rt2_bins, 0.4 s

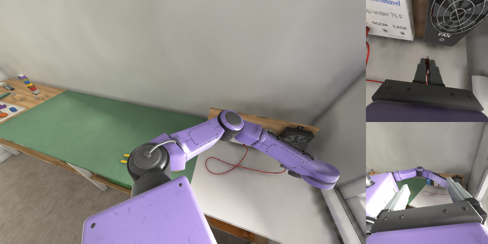R 314 -218 478, 25 96 -7, 97 -25 7, 94. L 665 157 86, 46 48 -75, 72 -69 0, 12. Base. Head 66 44. Camera 84 75 653, 29 66 -69, 91 -40 0

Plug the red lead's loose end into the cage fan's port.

0 128 128 128 128 128 128 0 151 135 124 129 128 132 254 128 128 128 128 128
